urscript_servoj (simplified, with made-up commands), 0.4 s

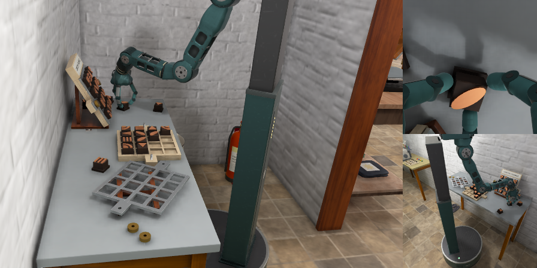R joints 3 17 83 -17 -67 -160, 527 -59 33, -7 -5 -100, -92 38 4, 44, tips 0 -30 152, 26 15 152, -26 15 152. Torso joints 733. Base. Camera -288 1398 637, 25 -88 -41, -94 -32 9
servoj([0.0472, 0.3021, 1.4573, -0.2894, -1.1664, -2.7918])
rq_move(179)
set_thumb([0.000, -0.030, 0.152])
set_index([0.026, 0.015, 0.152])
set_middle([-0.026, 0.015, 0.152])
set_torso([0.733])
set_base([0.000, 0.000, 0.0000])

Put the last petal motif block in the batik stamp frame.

servoj([0.0468, 0.3009, 1.4429, -0.2924, -1.1498, -2.7860])
rq_move(216)
set_thumb([0.000, -0.018, 0.148])
set_index([0.011, 0.006, 0.146])
set_middle([-0.012, 0.006, 0.146])
set_base([0.000, 0.000, -0.0004])
